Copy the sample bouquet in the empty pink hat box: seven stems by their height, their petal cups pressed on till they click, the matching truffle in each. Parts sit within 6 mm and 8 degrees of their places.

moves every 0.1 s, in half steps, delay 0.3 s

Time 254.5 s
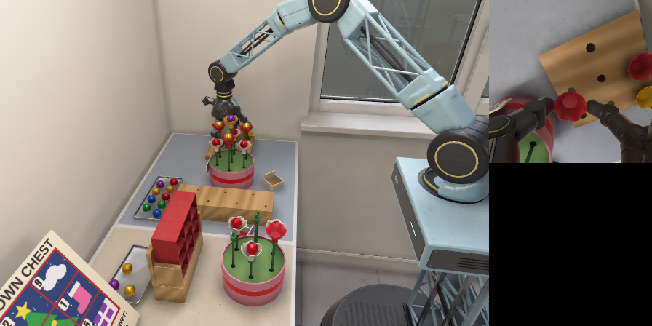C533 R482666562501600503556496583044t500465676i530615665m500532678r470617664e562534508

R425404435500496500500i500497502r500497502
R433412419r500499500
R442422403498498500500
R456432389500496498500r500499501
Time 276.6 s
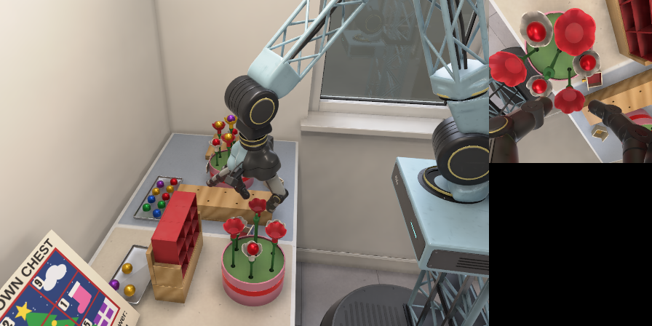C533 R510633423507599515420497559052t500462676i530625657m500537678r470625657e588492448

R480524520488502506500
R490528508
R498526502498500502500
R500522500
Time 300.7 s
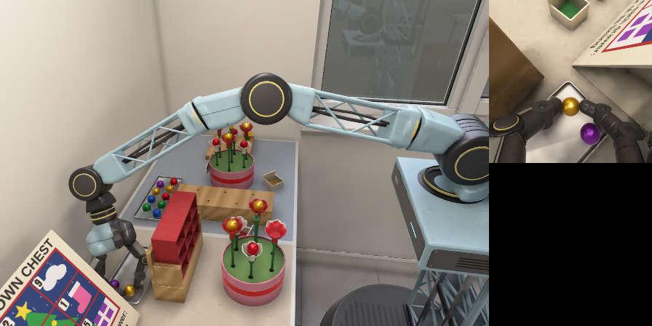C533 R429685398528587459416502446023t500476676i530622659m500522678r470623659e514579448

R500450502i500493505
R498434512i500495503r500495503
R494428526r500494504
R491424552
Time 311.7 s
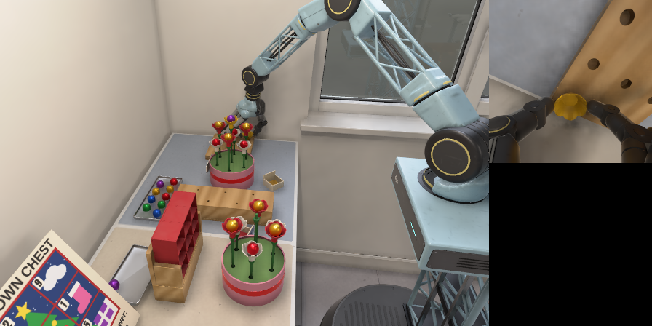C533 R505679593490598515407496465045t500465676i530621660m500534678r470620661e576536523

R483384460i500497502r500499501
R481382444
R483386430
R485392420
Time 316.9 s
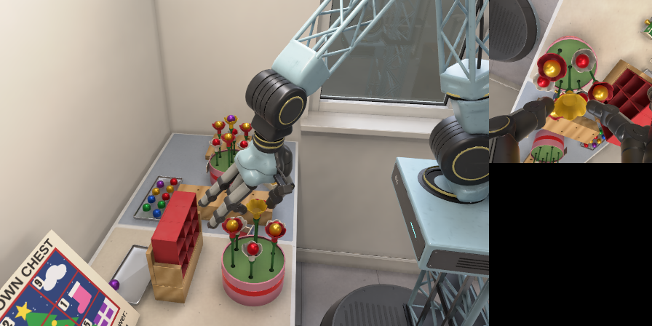C533 R509627408490598515406496465045t500465676i530611667m500533678r470617664e597488440

Rt500499500m500501500
Rt500498500m500502500
hold
Ri500503498r500502498
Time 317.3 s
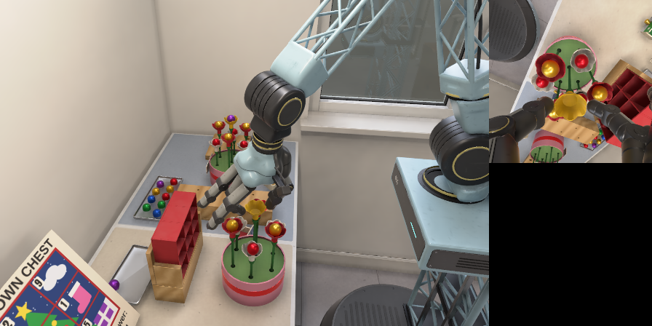C533 R509627408490598515406496465048t500464676i530611667m500535678r470617664e597488440

Rt500499500i500508494r500505496
Ri500510493r500506495
Ri500509493r500505495
Rr500503497
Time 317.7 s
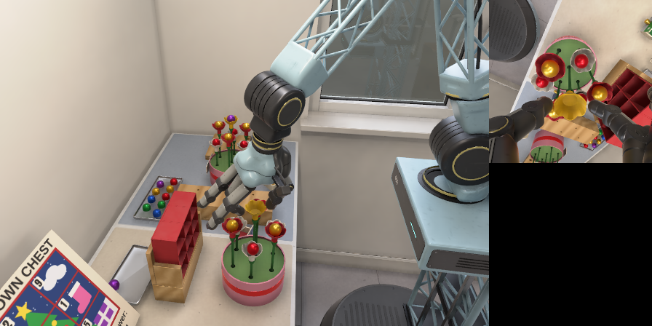C533 R509627408490598515406496465051t500462676i530612667m500536678r470617664e597488440

R502498500i500502498r500503497
R502488500i500504497r500503497
R500476500
R490470498494500496500i500502498
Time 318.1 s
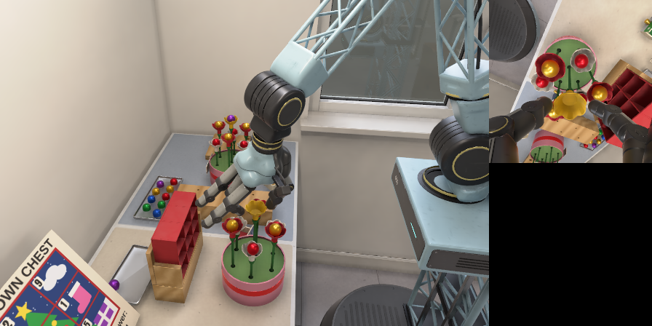C533 R509627408490598515406496465051t500462676i530622660m500536678r470620661e597488440

R478474494490500494500i500501499r500503497
R464488491484500490500r500503497
R456502487480500488500r500503497
R460516489484500490500r500503497
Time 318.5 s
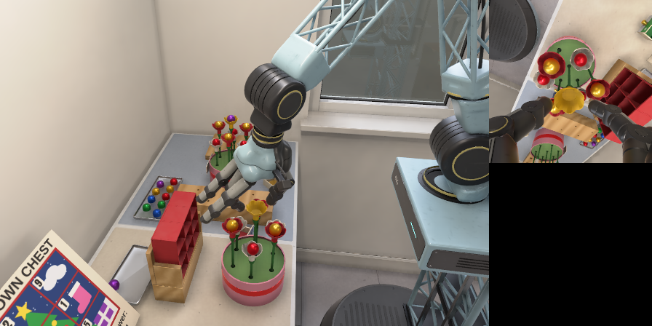C533 R508623408491599514406496465052t500462676i530624657m500537678r470619662e599487440

R472524493488502494500
R488526496r500505496
R496526500498500500500
R500524500r500506495
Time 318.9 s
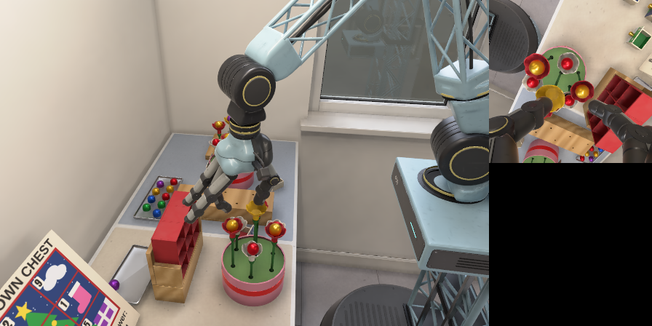C533 R500623406499600503406500465052t500462676i530625657m500537678r470616664e590490444

R502520500r500505496
R502520500r500504496
R500522500r500503497
Rt500498501
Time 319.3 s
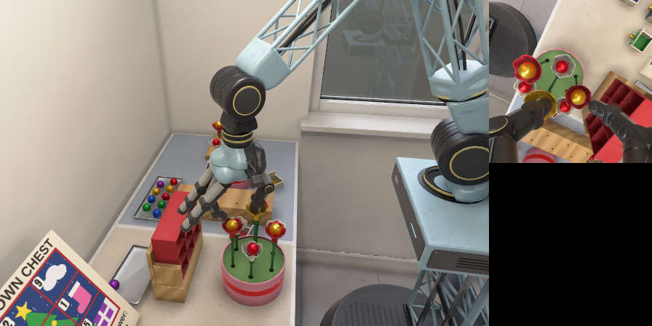C533 R499628405500600500406500466051t500462676i530625657m500537678r470620661e585493445

R500520500
Rt500497502
hold
R500514500t500499502m500498500
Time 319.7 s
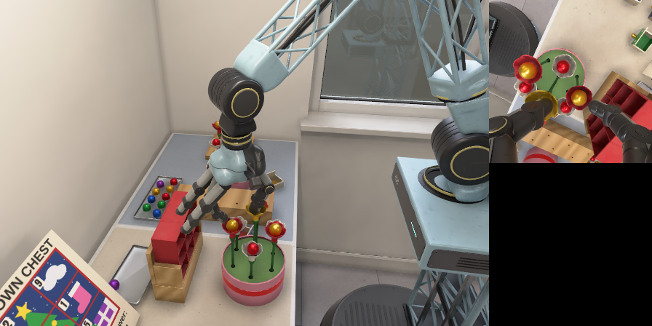C533 R499628405502600501406502466050t500463675i530625657m500537678r470624657e584493445

R500494500t500503501m500495500
R500466500m500495500
R498434500t500505500m500495500
R490418502498502504500t500505500m500496500
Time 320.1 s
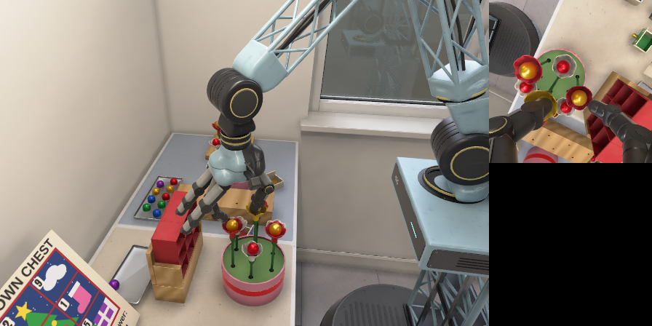C533 R499628405502600501406502466050t500462675i530625657m500536678r470624657e583493445

R458442501494514500500t500502500i500499500m500497499
R422472503490530498500t500503500i500495504m500495499r500495504
R388500504486548498500t500499500i500501500m500499500r500501500e416538524
R372514504484558500500t500503499i500499501m500496499r500499501
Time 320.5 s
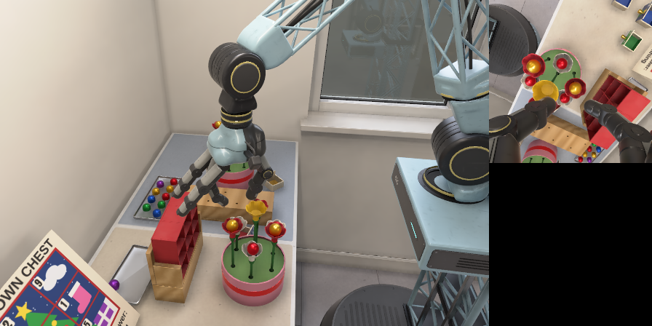C533 R497615405499600500406499467039t500467676i530624657m500530678r470624657e591490444

R366524504482562502500t500501500i500502498m500501500r500503498
R366528500480564504500
R368534498482562508500m500502501
R372542498484560510500
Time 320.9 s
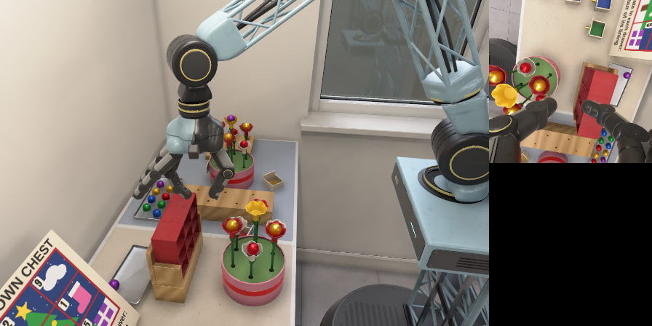C533 R474615406499599490400499502034t500469675i530623659m500526677r470623658e576497448

R378558494486556512500i500501500
R386572492488552512500
R400590490490546512500
R416606488492538512500
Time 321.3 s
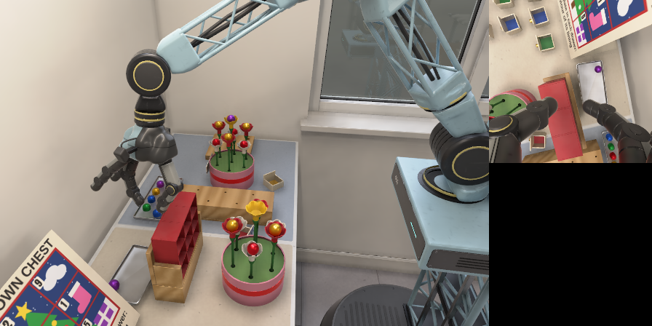C533 R447623405489597480411499545036t500469676i530624657m500528678r470625657e559509449

R436620489494530510500
R452626491496524508500
R464626493498518508500e448566489
R474618494498510506500e454564493
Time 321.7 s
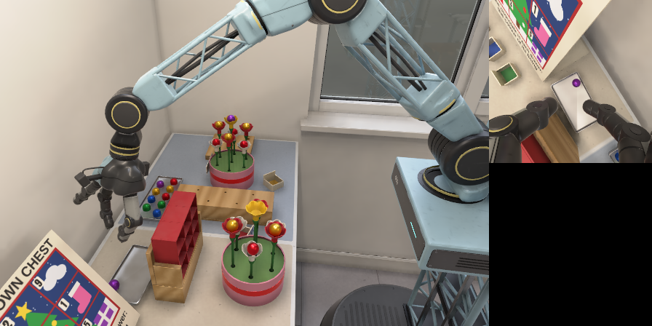C533 R427642403477595479428499570036t500469676i530625657m500528678r470625657e544522444

R486594496500502504500e464552495
R494566496500498502500
R498532498
R500512502
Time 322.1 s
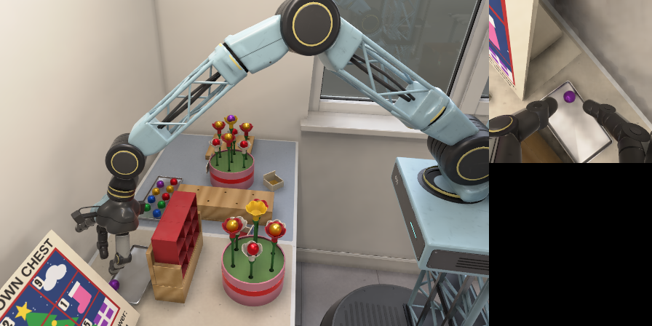C533 R419667401473594479436498577036t500469676i530625657m500528678r470625657e532536442

hold
hold
R500514500
R500530498502500500500
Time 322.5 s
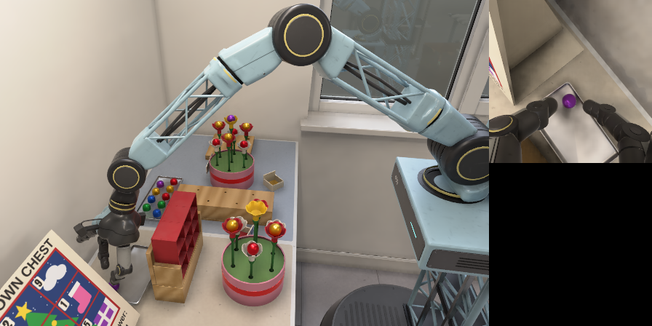C533 R419673401473594479435498576036t500469676i530625657m500528678r470625657e529541442

R500542498
R500542500
R502538502
R500530500
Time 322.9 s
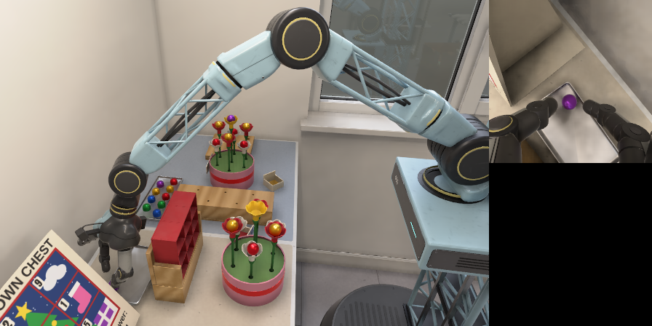C533 R419677401472594480435497576036t500469676i530625657m500528678r470625657e528543441

hold
R500506500
hold
hold
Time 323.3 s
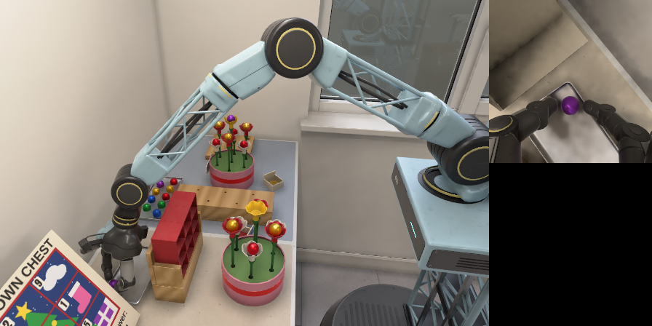C533 R419684401472594480435497576035t500469676i530625657m500528678r470625657e526547440

R502506500m500501501
R502508500t500501500m500500501
Rt500505500m500496500
Rt500508500m500492500
Rt500503500m500498500
R504508498t500502499i500498502m500495499r500498502
Rt500502499i500495505m500496499r500495505
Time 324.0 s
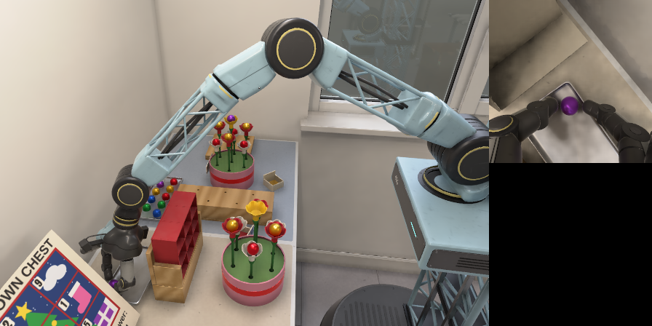C533 R419684401472594480435496576033t500471676i530625657m500527678r470625657e526547440

Rt500503499i500493506r500493506
Ri500493506r500493506
R500496500i500494505r500494505
R500474500
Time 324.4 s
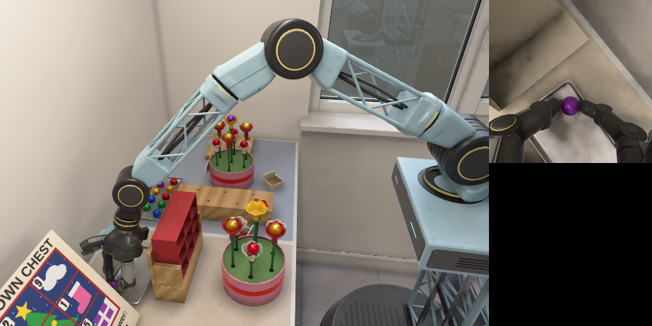C533 R419685401472594480435497576025t500475675i530623659m500522677r470623659e525548440

R500444500
R504408502
R508384504
R522370508
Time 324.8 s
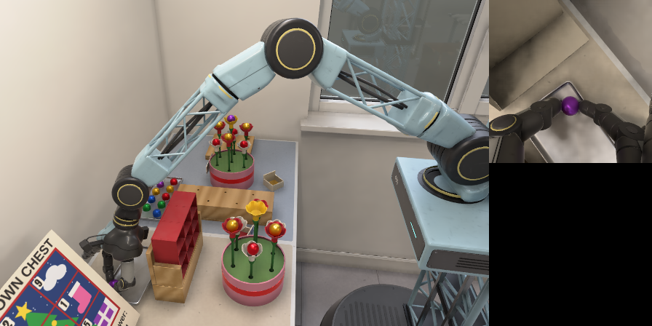C533 R419684401472594480435497576024t500475675i530615665m500522677r470615665e526547440

R536368513502500498500m500496499r500499500
R552372515502500496500i500499500
R566380515502498496500e578416513
R580390515502498496500r500495503e586416514
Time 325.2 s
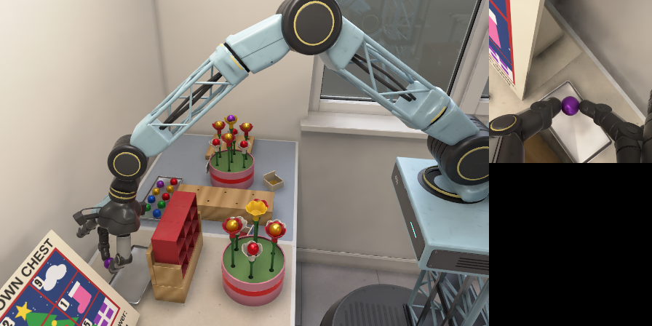C533 R421661401472594480435497576024t500475675i530614666m500522677r470614666e535533441

R592398514504500494500i500495503r500493504e592418508
R602408512504500494500i500493504r500493504e598422502
R610418510504500494500e602426500
R618426510504500494500e606430498
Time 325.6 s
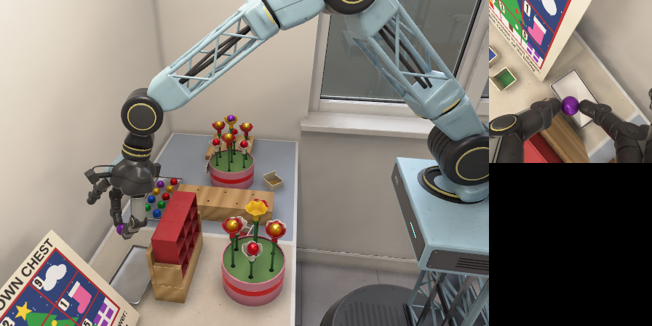C533 R434636405473594481435496576024t500475675i530613666m500522677r470612667e551515443

R622434510504500492500e610436494
R626444506504498492500
R630452504504498492500
R632458504504500492500
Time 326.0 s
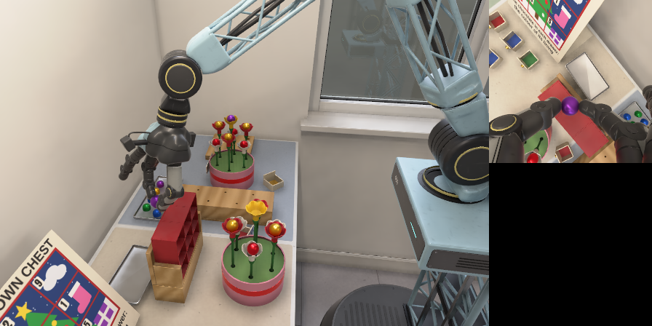C533 R457618407475596484435496576024t500475675i530606670m500522677r470605670e574498443

R632466504504500492500
R628476504504500492500
R618488504506498492500
R584508502506498490500
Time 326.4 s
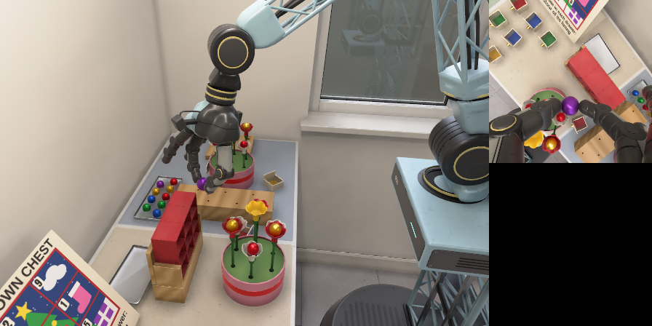C533 R483608409478597487435496576024t500475675i530606670m500522677r470605671e599487440

R548524501
R518524500502500494500
hold
hold
